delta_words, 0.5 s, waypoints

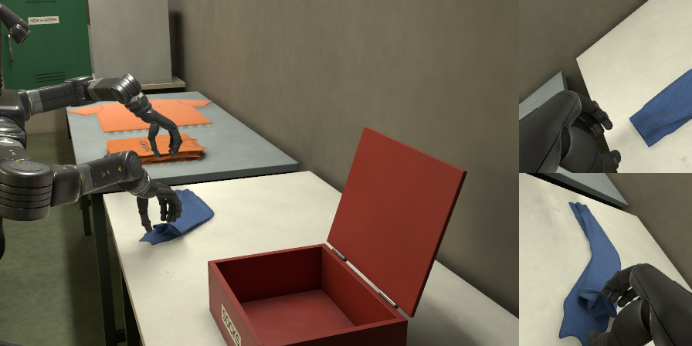R -266 585 1449, 5 99 10, 51 -11 85, 48, tips 15 15 125, 21 78 125, 4 78 125, -13 79 122, -28 81 109. L -294 501 1807, 0 100 -7, -96 -2 -28, 29, tips 15 -25 124, 21 -69 125, 4 -69 125, -13 -69 122, -28 -72 109. Base. Camera 620, 0 30 95, 100 1 0

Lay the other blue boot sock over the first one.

R left 6 down 29 away 9 tipaway 0 close 1t500500500i500500500m500499500r500500500l500500500 L right 0 tipaway 0 close 1t500500500i500500500m500500500r500500500l500500500 B500500500
